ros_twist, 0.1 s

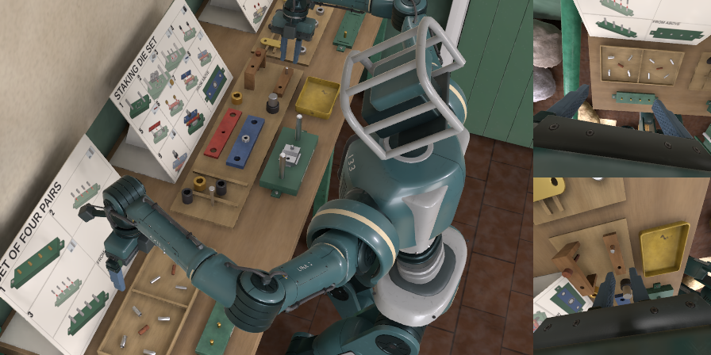R 494 -422 106, -5 25 -97, -99 -16 1, 26. L 411 436 282, 0 0 -100, 0 -100 0, 110. Base. Camera -191 1102 1608, 28 -57 -77, -89 -46 2

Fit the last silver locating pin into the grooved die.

right_twist: {linear: {x: 0.053, y: -0.101, z: -0.064}, angular: {x: 0.21, y: 0.09, z: 0.01}}
right_gripper: {position: 0.026}
left_twist: {linear: {x: 0.000, y: 0.000, z: 0.000}, angular: {x: 0.00, y: 0.00, z: 0.00}}
left_gripper: {position: 0.110}
cmd_vel: {linear: {x: 0.000, y: 0.000}, angular: {z: 0.00}}
